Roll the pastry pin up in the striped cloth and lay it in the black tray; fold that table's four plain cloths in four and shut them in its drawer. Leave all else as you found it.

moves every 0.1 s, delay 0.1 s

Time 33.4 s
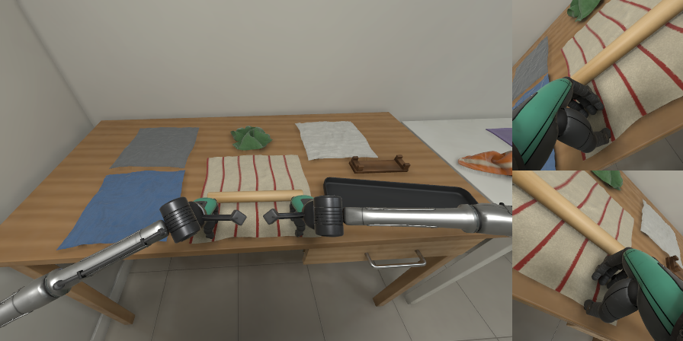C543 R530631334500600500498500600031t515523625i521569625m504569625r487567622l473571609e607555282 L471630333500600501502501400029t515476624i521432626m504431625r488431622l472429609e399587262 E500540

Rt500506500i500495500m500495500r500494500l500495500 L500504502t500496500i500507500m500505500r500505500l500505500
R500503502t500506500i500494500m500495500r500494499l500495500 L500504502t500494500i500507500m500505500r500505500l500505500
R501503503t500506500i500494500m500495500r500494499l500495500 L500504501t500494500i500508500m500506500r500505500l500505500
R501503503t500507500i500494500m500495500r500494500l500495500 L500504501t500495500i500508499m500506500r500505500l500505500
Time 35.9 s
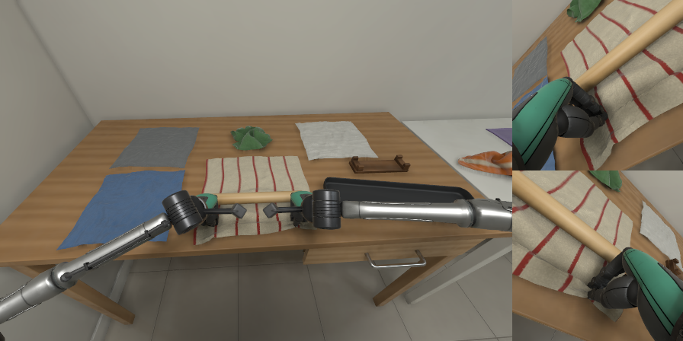C543 R530630337500600500498500600000t515539626i522549625m508549626r487547622l472549609e606555283 L471630337500600500502500400000t514453623i522450626m505452625r488453622l473451609e400588264 E500540

L501498499t501510500i500490500m499481503r499478502l498480501
L500496499t501526501i500480500m499473502r500478500l499478500
L500494499501500500500t500526503i501480500m499480501l501480499
L500494498502500501500t500518501i499485499m500490498r501491498
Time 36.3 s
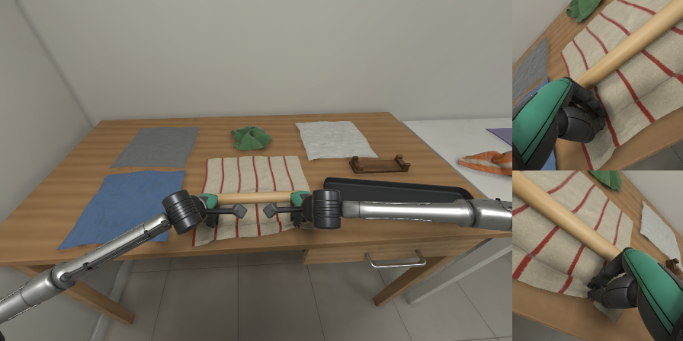C543 R530630337500600500498500600000t515539626i522549625m508549626r487547622l472549609e606555282 L471629336500600500502500400020t515468624i522436626m504431627r487432623l471431610e400587264 E500540

L500496497503501501500t500507500i499494499l501495499
L500499496504501500500i499498500
L500501496504500500500
L500502496503500500500
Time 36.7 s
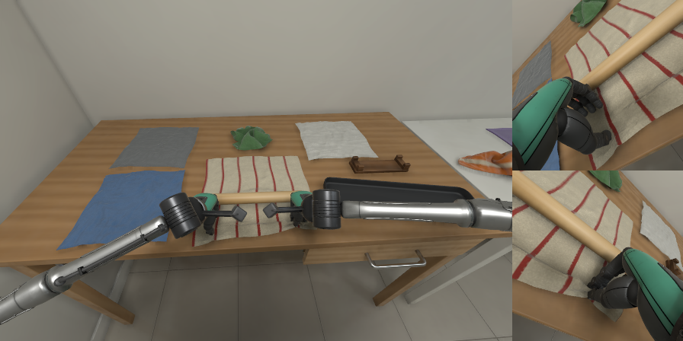C543 R530630337500600500498500600000t515539626i522549625m508549626r487547622l472549609e606555282 L471628335500600505501505400039t515480624i521426625m504426625r488426621l472424609e398587262 E500540

L500503498502500500500
L500505499
L500505500
L501504500
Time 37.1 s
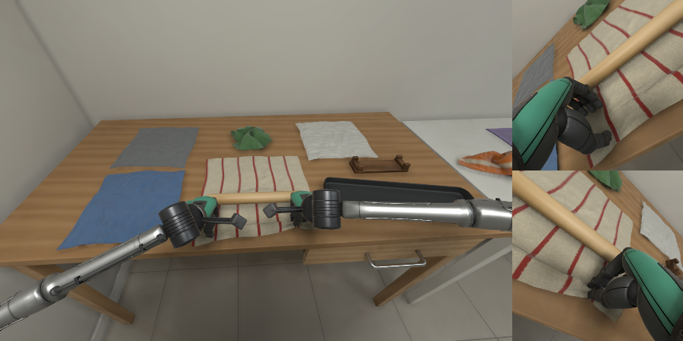C543 R530630337500600500498500600000t515539626i522549625m508549626r487547622l472549609e606555282 L471629334500600507501507400039t515480624i521426626m504426625r488426621l472424609e398588260 E500540

hold
L500501500
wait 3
L500502500t500501501
hold
L500503500
hold
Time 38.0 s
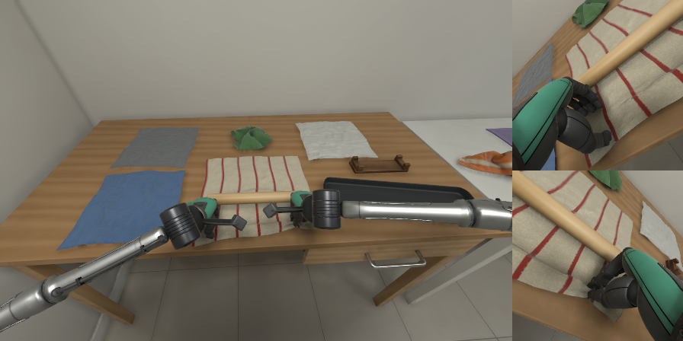C543 R530630337500600500498500600000t515539626i522549625m508549626r487547622l472549609e606555283 L471630334500600507501507400039t515480624i521426626m504426625r488426621l472424609e398588261 E500540

hold
Lt501502500
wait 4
Lt501502500
hold
hold
hold
L500504501498500500500t501502501
L500504501497500500500
L500504501497500501500
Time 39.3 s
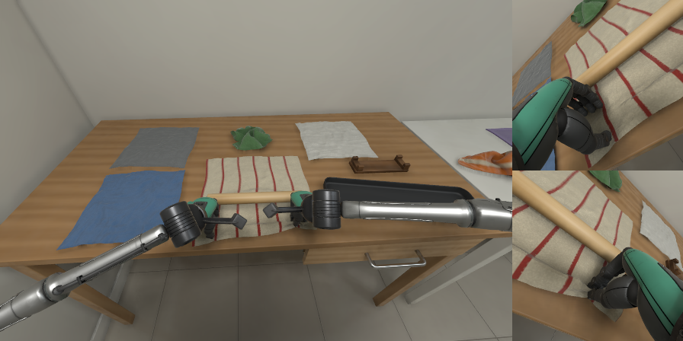C543 R530630337500600500499500600000t515539626i522549625m508549626r487547622l472549609e606555283 L471630334500600504501504400039t515480624i521426626m504426625r488426621l472424609e399588261 E500540

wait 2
L500503500500500500500
L500504500
Lt502503500
hold
